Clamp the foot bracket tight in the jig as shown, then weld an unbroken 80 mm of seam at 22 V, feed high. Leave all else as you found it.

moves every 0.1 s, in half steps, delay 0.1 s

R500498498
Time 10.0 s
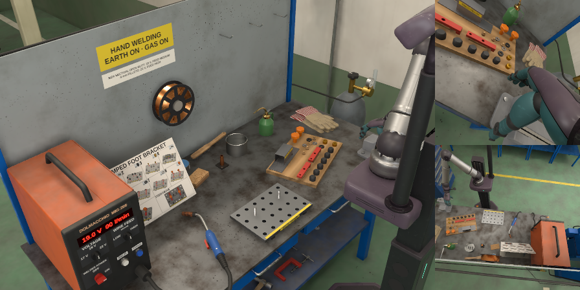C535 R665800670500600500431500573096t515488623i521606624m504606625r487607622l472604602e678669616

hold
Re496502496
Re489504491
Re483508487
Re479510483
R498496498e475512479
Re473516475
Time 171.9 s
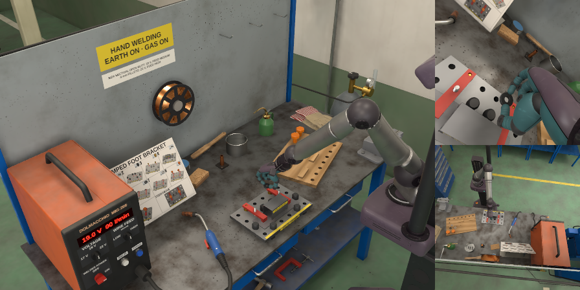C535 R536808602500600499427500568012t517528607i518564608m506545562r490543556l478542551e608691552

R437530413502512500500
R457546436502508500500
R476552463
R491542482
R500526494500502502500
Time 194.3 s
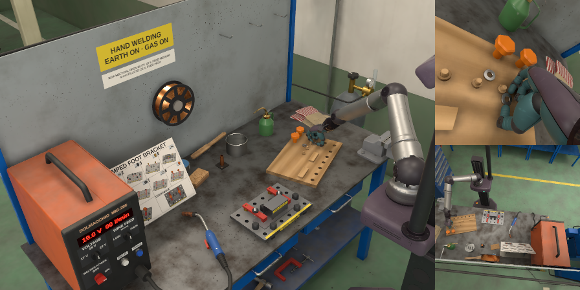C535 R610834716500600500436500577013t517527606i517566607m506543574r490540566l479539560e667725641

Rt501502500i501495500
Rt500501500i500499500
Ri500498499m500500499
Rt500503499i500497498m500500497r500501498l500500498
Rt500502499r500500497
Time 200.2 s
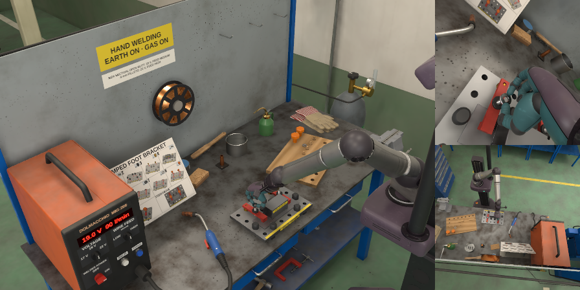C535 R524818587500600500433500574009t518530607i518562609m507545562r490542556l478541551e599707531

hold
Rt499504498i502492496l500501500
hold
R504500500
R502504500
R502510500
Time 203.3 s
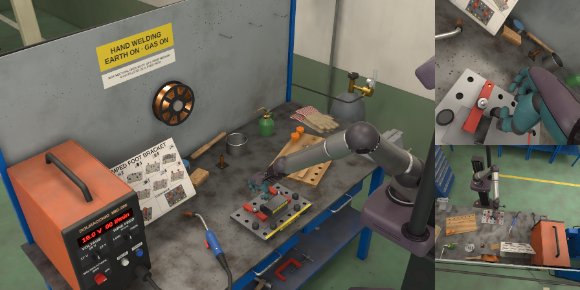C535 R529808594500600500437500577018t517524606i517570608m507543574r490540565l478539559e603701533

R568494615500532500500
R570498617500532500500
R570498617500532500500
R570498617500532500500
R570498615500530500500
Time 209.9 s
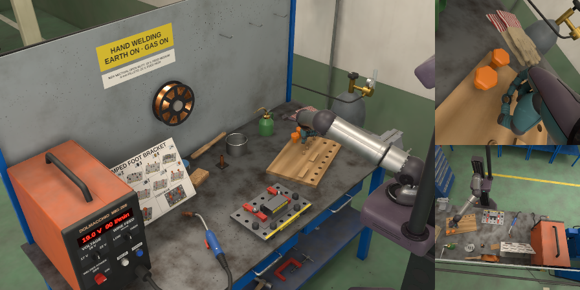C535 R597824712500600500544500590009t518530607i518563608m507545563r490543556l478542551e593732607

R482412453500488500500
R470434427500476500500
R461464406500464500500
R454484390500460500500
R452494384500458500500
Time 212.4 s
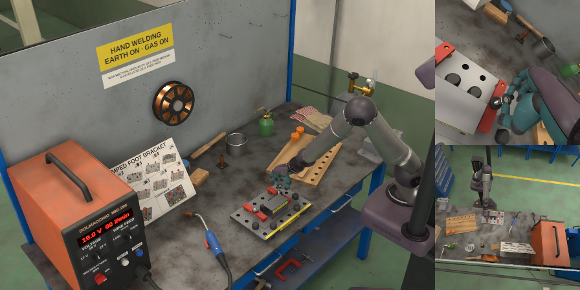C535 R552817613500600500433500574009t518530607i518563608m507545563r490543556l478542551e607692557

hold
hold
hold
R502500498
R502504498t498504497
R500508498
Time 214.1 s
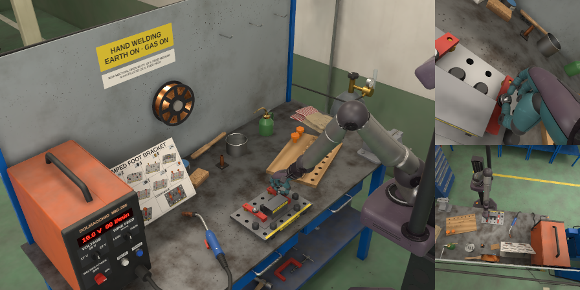C535 R552823612500600500433500574009t517530606i518563608m507545563r490543556l478542551e602696558

Rt500499500i500501500
Rt500496501i500504500
Rt500494501i499506500
Rt500495500i499506500m500499505r500498504l500499504
Rm500500506r500499504l500499503
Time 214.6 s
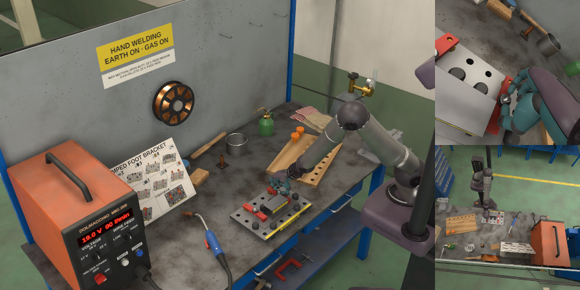C535 R552823612500600500433500574015t517526607i518567608m507545563r490543556l478542551e602696558

Rm500500506r500498507l501498506
R504496500m500500505l501499503
R504480500m500499505r500500503l500500503
R504458500r500500502l500500502
R504430502r500500502
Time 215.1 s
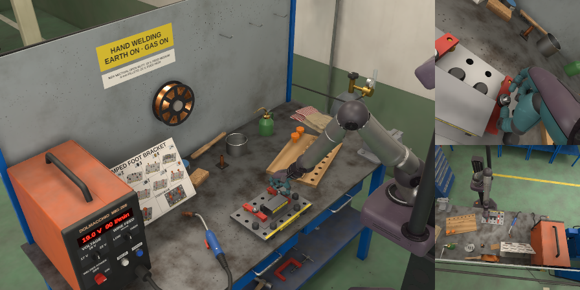C535 R552822612500600500433500574019t517524607i517570608m507544572r490541563l478540557e602696558

R507416512t499495500i499505500
R516422545500502500500t498488507i498515511r500500502l501500501
R526442581500504500500t499483515i498525517
R534466610500506500500t499474515i500528512
R538484622500508500500t500476508
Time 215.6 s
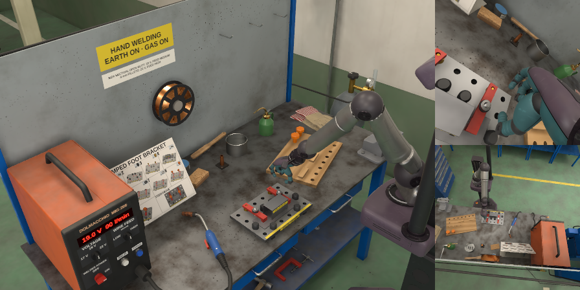C535 R554808619500600500433500574038t516512615i514587621m507544574r490541566l479539559e613687561

R540494624500508500500t500485502i501508499
R540496624500508500500
R540498624500508500500t500498500
R541498626500508502500
R540500624500508502500
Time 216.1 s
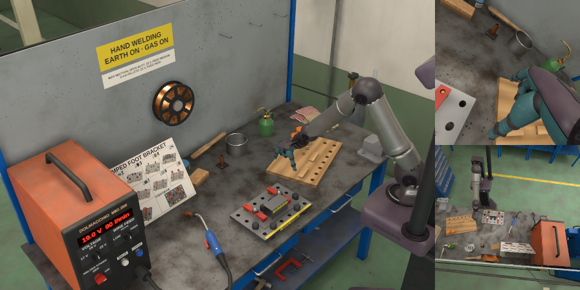C535 R562806645501600500438501578072t516489623i515606624m507544574r490541566l479539559e619687582

R541498626500508502500
R540498624500508500500
R540498624502508500500
R539498624502508500500
R539498624502508502500
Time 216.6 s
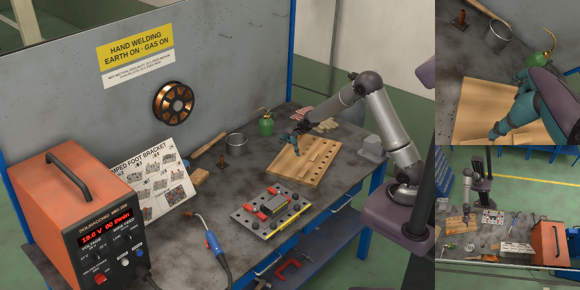C535 R570806673500600499442501582072t515488623i515606624m507544574r490541566l479539559e626691602

R539498624500506502500
R540498624500506502500
R540498624500508500500
R538500622500508500500
R536500612502508500500
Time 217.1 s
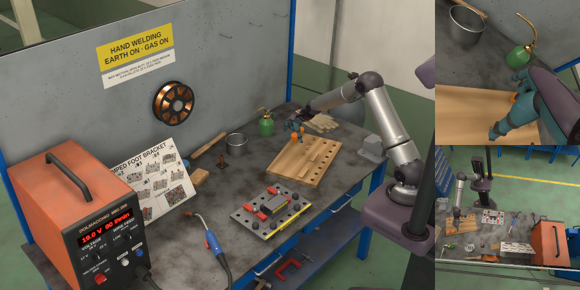C535 R578806700500600499447501585072t515488623i515606624m507544574r490541566l479539559e633701618

R531504599502508502500
R526508575
R519514553
R512510529
hold
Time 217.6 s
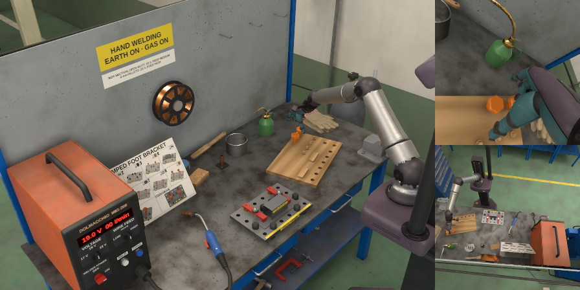C535 R585807720500600500451500587072t515488623i515606624m507544574r490541566l479539559e636712629

R500500502
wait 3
R502498498
hold
R502498496
R500498496
hold
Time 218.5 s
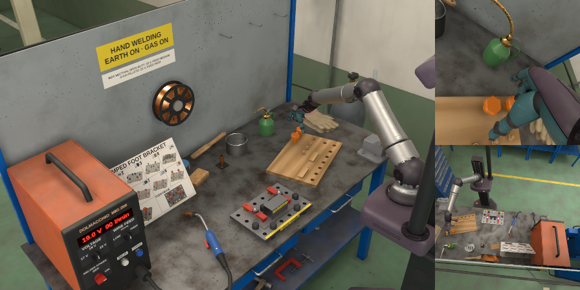C535 R585808722500600500451500587072t515488623i515606624m507544574r490541566l479539559e636713630

hold
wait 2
Ri501500500m499500504
Ri504500500m499502521
Ri506500501m498523542
Ri507500501m500555544
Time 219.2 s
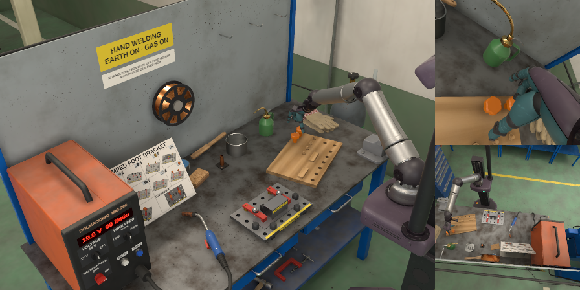C535 R585808722500600500451500587072t516488623i518606624m506544589r490541566l479539559e636713630

Rm501552527
Rm502537507
Rm501516500
hold
R502500498t499505501i500495500m500494499
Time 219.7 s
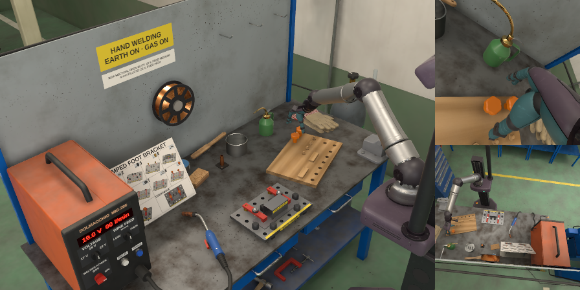C535 R585808722500600500451500587096t516488623i524604625m506605626r490541566l479539559e636713630

R502510498t499516501i500488500m500489499
R502524498t500515501m500489500
R502532498t500512500i500494498m500487500
R502532498t500512500i500491499m500488500
R500520498t500511500i500487500m500488500
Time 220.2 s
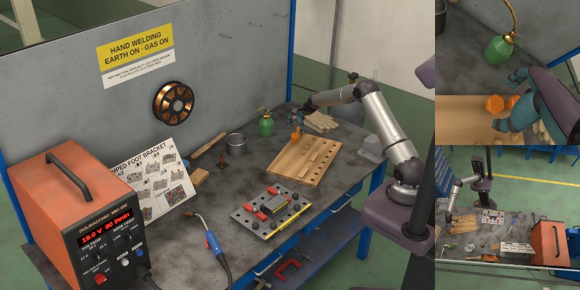C535 R585812722500600500451500587069t515506624i524591625m506589625r490541566l479539559e636715631

Rt500505500i500494500m500495500
Rt500503500i500495500m500495500
R502500498i500499500m500499500r500500499
Rt500506499i500496500m500497499r500500498l500500499
Rt500501500i500499500m500499500r500499500l500499500
Rt500505500i500496500m500496500r500500499l500500499
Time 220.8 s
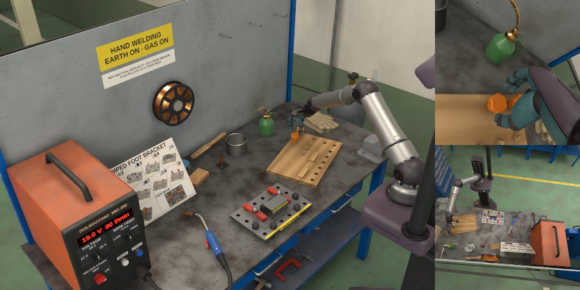C535 R585814722500600500451500587047t515517624i524579625m506579625r490541565l479539559e636716632

R502500498t500498500i500500501m500500501r500500501l500500501
R500512500i500501500
R500526500i500501500
R500538500
R500538500
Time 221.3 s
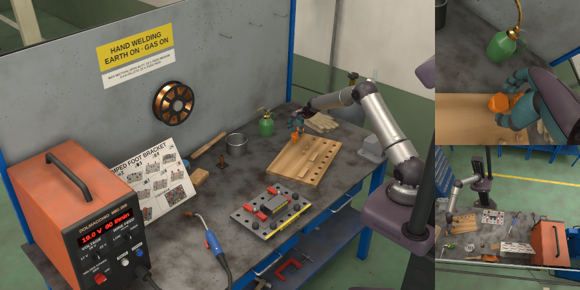C535 R585817722500600500451500587048t515515624i524578625m506578626r490540566l478539560e635717632

R500526498
hold
R502502498500500500500
Rt500506500i500494500m500494500
Rt500512500i500488500m500488500
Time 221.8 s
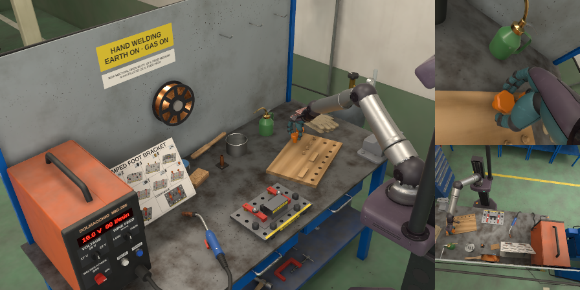C535 R585822722500600500451500587048t515515624i524578625m506578626r490540566l478539560e635720634

Rt500512500i500488500m500487500
R500498498t500501500i500499499m500499499
Rt501513497i499495498m500495497r500500498l501500499
Rt503527492i498489497m500489495r500500497l501500497
Rt504536488i498483496m499484494r500500497
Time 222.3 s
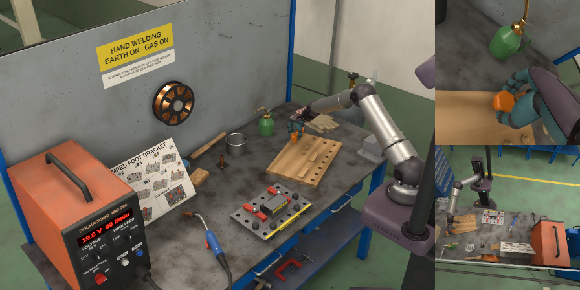C535 R585822722500600500451500587036t515521624i524571625m506571625r490540565l479539559e635720634

Rt503534488i498483495r500500497l501500497
Rt503534488i498481494m500481493r500500497
Rr500500497l500500498
Ri498481495m500482493r500500497l500500498
hold
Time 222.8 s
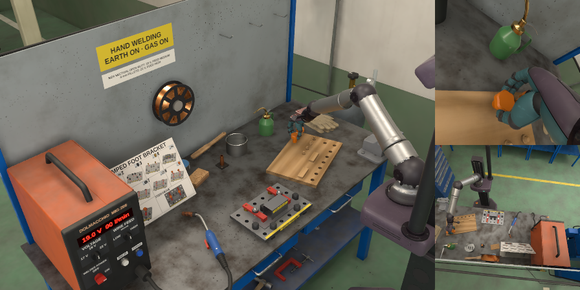C535 R585822722500600500451500587034t515522624i524570625m507571625r490540561l479539555e635720634

Rt503535487i497482495r500501497l500501498
R502490498
R502476498
R502462498r500501499l500501499
R502450498
R500438492
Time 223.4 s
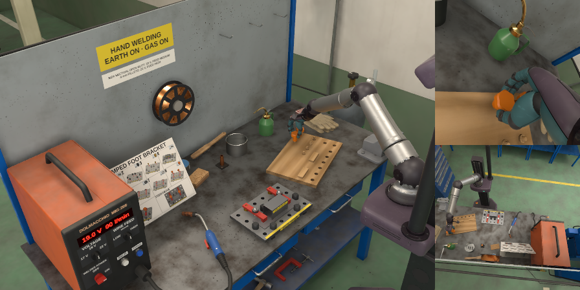C535 R585819722500600500451500587034t515522624i524571625m506571625r490541557l478541552e635719633

R493420482r499501499l500501499
R486424471500492500500
R482442459500476500500
R479468447500464500500
R477484437500456500500
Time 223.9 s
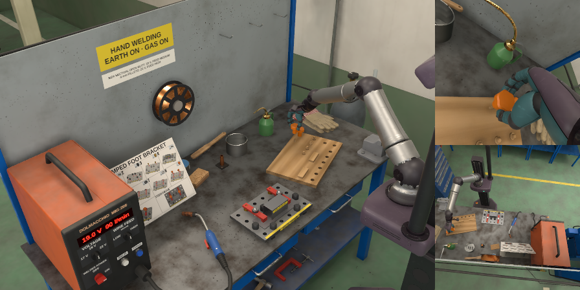C535 R583805718500600500447500585034t515522624i524571625m506571625r490542556l478542551e637710628

R472492429500454500500
R468494424500452500500
R466496422500454500500
R466498420500454500500
R468498420498454500500
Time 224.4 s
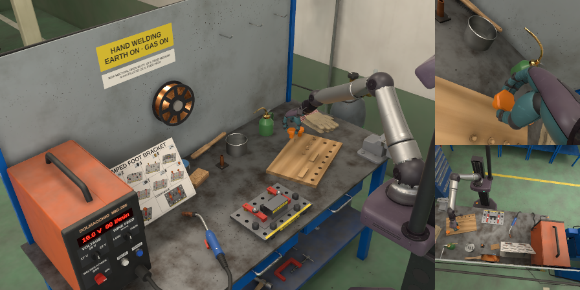C535 R576803703500600500422500562034t515522624i524571625m506571625r489542556l478542551e647706628

R468498420498452502500
R468498420498452502500
R466498420500454502500
R466498420500454500500
R466498420500454500500
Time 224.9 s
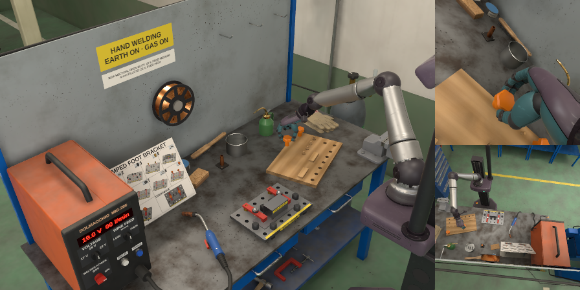C535 R569803686500600500405500531034t515522624i524571625m506571625r489542556l478542551e654707630

R468498420498454500500
R468498420498454500500
R468498420500454500500
R466498420500454500500
R466498420500454500500
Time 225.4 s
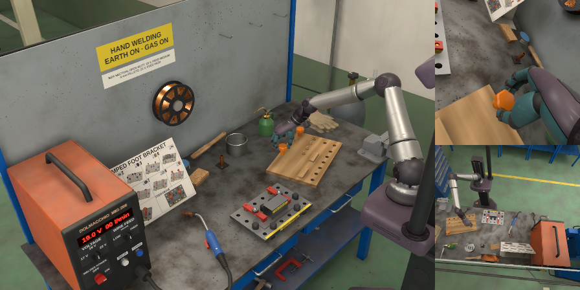C535 R561803669500600500400500497034t515522624i524571625m506571625r489542556l478542551e655709632

R466498420498454500500
R468498422498452500500
R468498422498454500500
R468498420500454502500
R466498420500454502500
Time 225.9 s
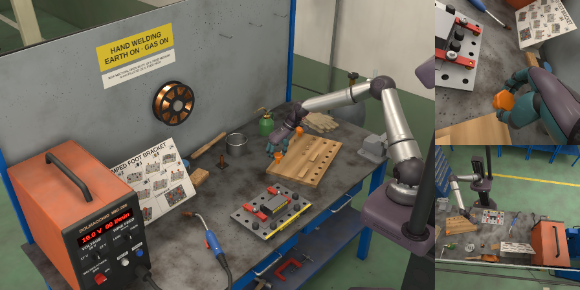C535 R553803650500600500409500459034t515522624i524571625m506571625r489542556l478542551e650714634

R468498420500454500500
R468498420500454500500
R468498420500454500500
R468498420500454500500
R468498420498454500500
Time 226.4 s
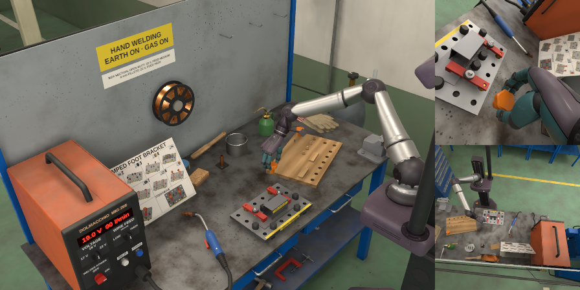C535 R546803635500600500426500433034t515522624i524571625m506571625r489542556l478542551e643717635

R468498422498454500500
R468498422500454500500
R466498420500454500500
R468498420500452500500
R468500422500454500500
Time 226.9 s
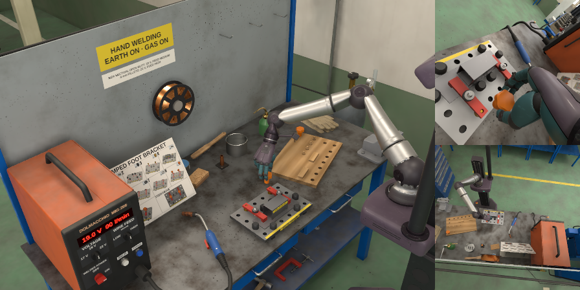C535 R538803617500600500453500412034t515522624i524571625m506571625r489542556l478542551e630722633

R468498422500454500500
R468498420500454500500
R468498422500454500500
R470498425500454500500
R475500435500456500500
